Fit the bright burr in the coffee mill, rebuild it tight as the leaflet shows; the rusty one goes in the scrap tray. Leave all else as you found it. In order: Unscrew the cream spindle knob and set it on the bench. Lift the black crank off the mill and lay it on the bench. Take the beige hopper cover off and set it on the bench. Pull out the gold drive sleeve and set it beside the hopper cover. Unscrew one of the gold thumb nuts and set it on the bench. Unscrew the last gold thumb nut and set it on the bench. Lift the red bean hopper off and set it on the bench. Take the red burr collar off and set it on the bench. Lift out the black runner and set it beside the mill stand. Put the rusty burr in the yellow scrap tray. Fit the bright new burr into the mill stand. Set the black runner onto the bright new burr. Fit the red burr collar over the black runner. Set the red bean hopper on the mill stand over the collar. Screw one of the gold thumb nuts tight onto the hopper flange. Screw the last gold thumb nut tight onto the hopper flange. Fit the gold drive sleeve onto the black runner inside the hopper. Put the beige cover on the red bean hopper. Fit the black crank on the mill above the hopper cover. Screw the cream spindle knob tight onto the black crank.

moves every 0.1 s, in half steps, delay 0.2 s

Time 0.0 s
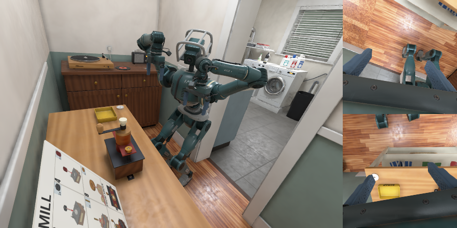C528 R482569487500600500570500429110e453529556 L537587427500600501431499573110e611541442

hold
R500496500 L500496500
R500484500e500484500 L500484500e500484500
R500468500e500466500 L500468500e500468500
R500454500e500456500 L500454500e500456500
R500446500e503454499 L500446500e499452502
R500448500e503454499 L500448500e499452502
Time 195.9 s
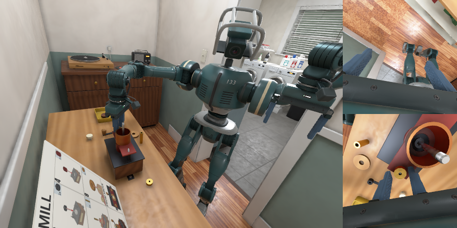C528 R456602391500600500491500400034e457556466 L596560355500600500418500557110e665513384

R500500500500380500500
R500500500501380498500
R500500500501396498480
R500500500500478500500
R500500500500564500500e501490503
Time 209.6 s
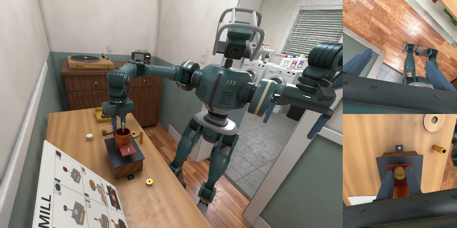C528 R456603391500600499577501564024e457554467 L596560355500600501418500557110e665514384

hold
R502500501501520498500
R502500501500536500500
R500500500500528500500
hold
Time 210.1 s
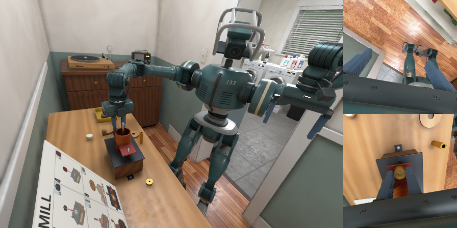C528 R456603391500600499584500554024e457554467 L596560355500600501418500557110e665514384

hold
R501500503500530500500
R501500503500554500500
R502500501500542500500
R500500500501518498500
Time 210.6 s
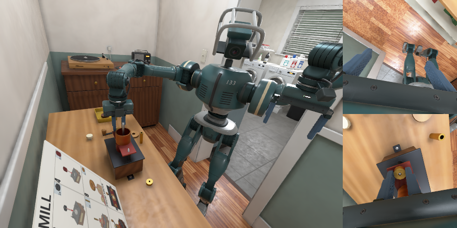C528 R456603391500600499594500535023e457554467 L596560355500600501418500557110e665514384

hold
R500500500500504500500
hold
hold
R500500500500502500511
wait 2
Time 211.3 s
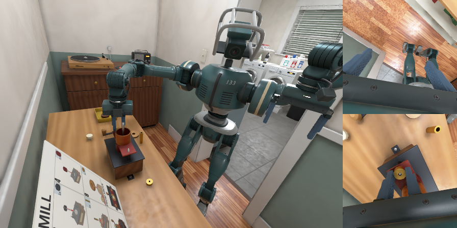C528 R456603391500600499597500524023e457554467 L596560355500600501418500557110e665514384

hold
R500498500
R500486500
R500468500
R501442498
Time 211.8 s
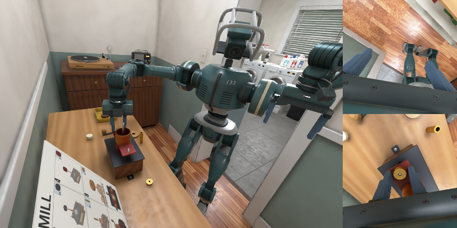C528 R456603391500600499597500523034e457554467 L596560355500600501418500557110e665514384

R504422498500494500500
R511414491500472500500
R519422482501448498500
R529440471503426499500
R532462466500414500500
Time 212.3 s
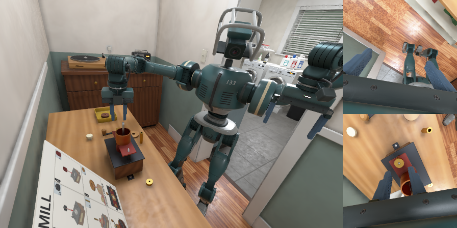C528 R457587390500600499595500531034e459548465 L596560355500600500418500557110e665514384

R534480467500408500500
R534488467500404500500
R535496466500404500500
R536502464500400500500
R537508462500394500500
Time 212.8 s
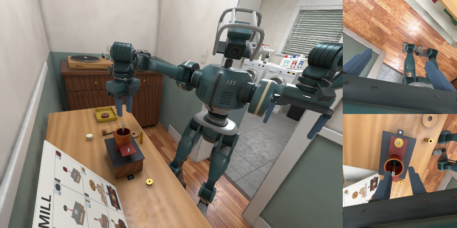C528 R465577382500600500547500588034e465543455 L596560355500600500418500557110e665514384

R538512461500394500500
R540520462501394498500
R540530462501394498500
R538542461498392499500
R538552461498392499500
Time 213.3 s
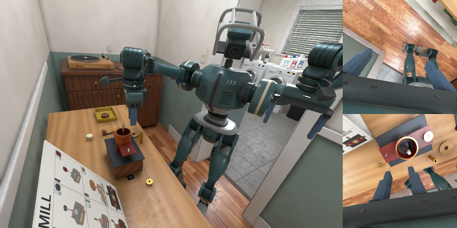C528 R475580372500600501456499590034e472544445 L596560355500600500418500557110e665514384

R539560463500394500500
R539564463500394500500
R540568462498392499500
R537568462499394497500
R536578464501396498500
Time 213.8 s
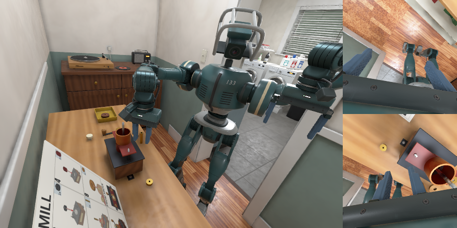C528 R486594362500600500401500513034e479551436 L596560355500600500418500557110e665514384

R535590466500404500500
R528596473500426500500
R518592483500448500500
R508570491498472499500
R502544497498490499500
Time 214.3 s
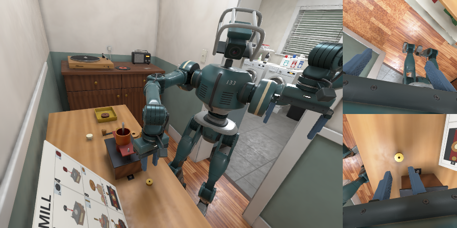C528 R495616353500600500426500433034e489562428 L597560355500600500418500557110e665514384

R500522500
hold
hold
hold
R498512499
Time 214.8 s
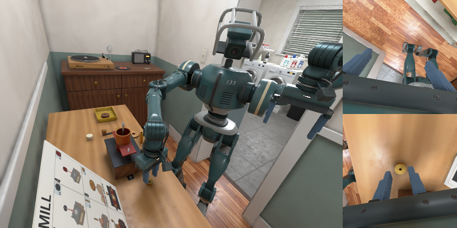C528 R496627352500600500435500424034e491567427 L596560355500600500418500557110e665514384

R498524499
R500530500
R500526500499500502466
R500516500
R500504500500500500500
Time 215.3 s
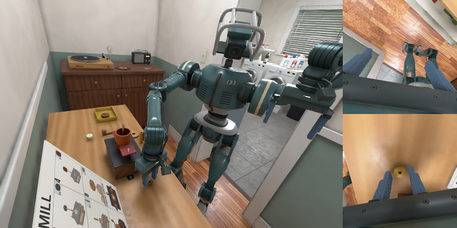C528 R496631352500600500435500424034e492569427 L596560355500600501418500557110e665514384

hold
R500498500
R500486500
R500468500500498500500
R497440501500492500500
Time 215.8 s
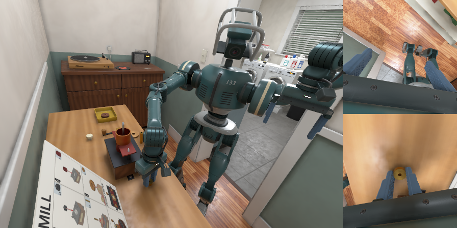C528 R496632352500600500435500424025e492570427 L596560355500600501418500557110e665514384

R493416503500480500500
R480400508500454500500
R468398512501426498500
R459412514503408499500
R457432514503400499500
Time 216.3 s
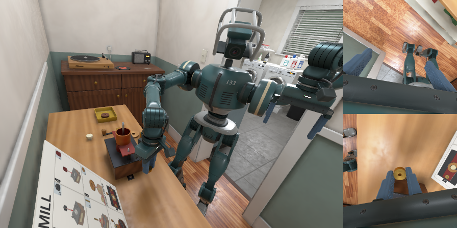C528 R493613353500600499455499411025e488562428 L597560355500600501418499557110e665514384

R457450514501398498500
R457462514501396498500
R457474514501394498500
R457484514502398501500
R459490514500406500500
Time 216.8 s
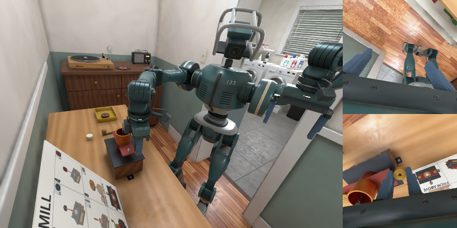C528 R482598357500600500544500410025e484553431 L596560355500600500418500557110e665514384

R466492511500418500500
R476496508500440500500
R485498504502464501500
R493500503502482501500
R497500501
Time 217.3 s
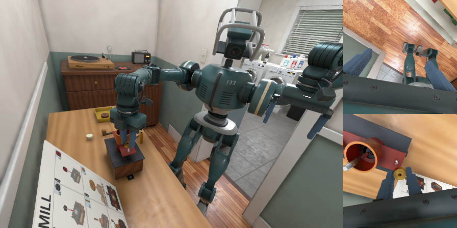C528 R473595360500600499592500460025e481551434 L596560355500600500418500557110e665514384

R500500500500498500500
R500500500
hold
hold
R503508507
R504516512498500499500
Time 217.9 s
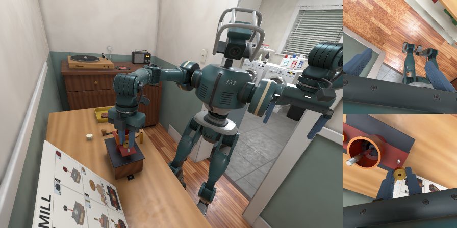C528 R473595360500600500594500465025e481551434 L596560355500600501418500557110e665514384

R503522514
R504524512
R502520508
R501514503
R500506500
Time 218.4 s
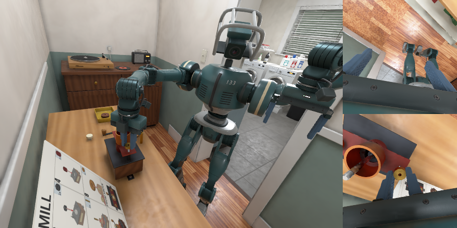C528 R474600363500600499594500465025e477554438 L596560355500600501418500557110e665514384

hold
R500500500
hold
R500502500
R500508500
R500514500500508500500
R500510500500548500500
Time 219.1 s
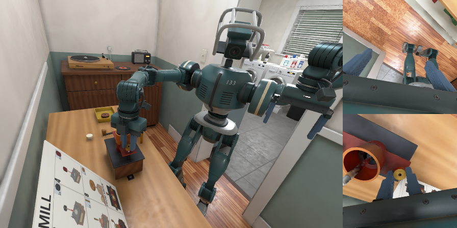C528 R473602363500600499594500465025e476555438 L596560355500600501418500557110e665514384

R500506500500592500500
R500506500499616502500
R500506500499624502500
R500506500499622502500
R499506502500622500500
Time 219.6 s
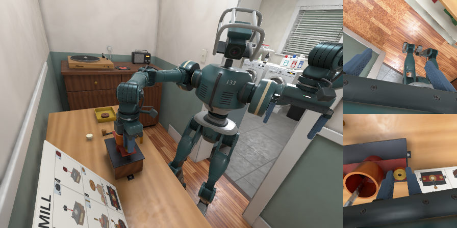C528 R473603363500600499553499415025e476556438 L597560355500600500418500557110e665514384

R499506502499622502500
R499506502499622502500
R499506502499622502500
R499506502499622502500
R499506502499622502500
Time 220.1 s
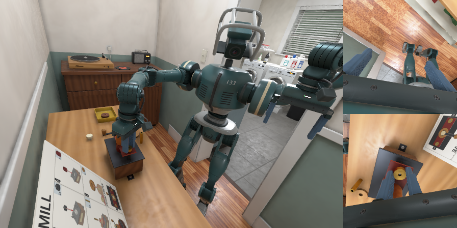C528 R473603363499600500448499414025e476555438 L597560355500600501418499557110e665514384

R499506502499622502500
R499506502499624502500
R499506502501622503500
R501506503501622503500
R501506503501622503500
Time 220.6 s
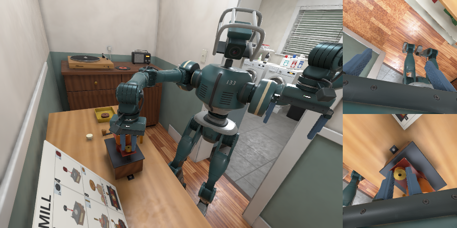C528 R473603363500600500400500508025e476556438 L597560355500600500418499557110e665514384

R501506503501622503500
R501506503502622501500
R501506503502622501500
R501506503502622501500
R502506501502622501500
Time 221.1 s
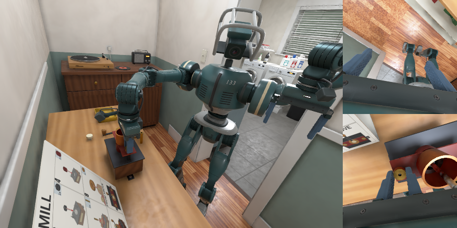C528 R473603363501600500462500592024e476556438 L597560355500600500418500557110e665514384

R502506501502624501500
R502506501502622501500
R502506501500614500500
R502504501500574500500
hold
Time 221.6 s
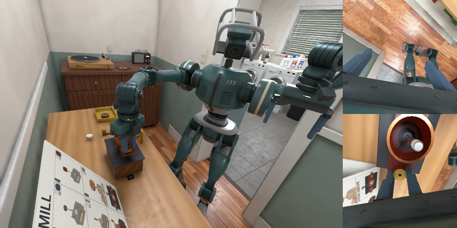C528 R473603363501600500564500577024e476556438 L597560355500600500418500557110e665514384

hold
hold
R502502501500452500510
R502500501501404498500
R502500501501380498500
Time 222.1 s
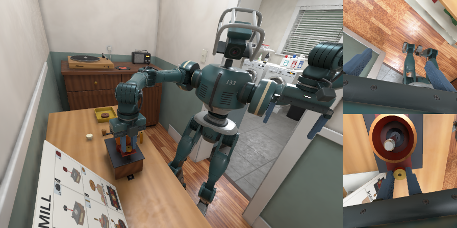C528 R473603363501600499578499563024e476556438 L596560355500600500418500557110e665514384

R500500500500378500500
R498500499500380500500
R497500501500380500500
R500500500501378498500
R500500500501380498500
